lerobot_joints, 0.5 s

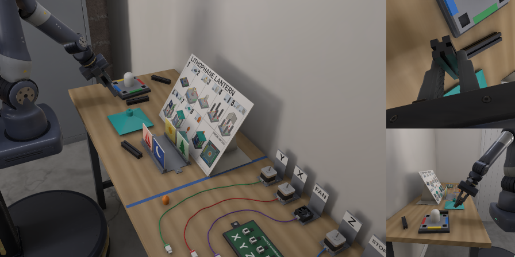R joints -23 14 124 -31 18 -38, 409 110 106, 48 3 -88, 88 -3 48, 19. Torso joints 474. Base. Camera 71 -1211 850, 41 69 -59, 88 -48 5
{"j1.pos": -22.9, "j2.pos": 13.7, "j3.pos": 123.7, "j4.pos": -31.5, "j5.pos": 17.7, "j6.pos": -37.7, "grip.pos": 17, "t1.pos": 473.6, "forward.pos": 0.0, "left.pos": 0.0, "turn_left.pos": 0.0}

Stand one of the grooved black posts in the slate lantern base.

{"j1.pos": -18.1, "j2.pos": 14.2, "j3.pos": 124.7, "j4.pos": -13.5, "j5.pos": 4.4, "j6.pos": -33.0, "grip.pos": 8, "t1.pos": 473.6, "forward.pos": -0.1, "left.pos": 0.1, "turn_left.pos": 0.0}
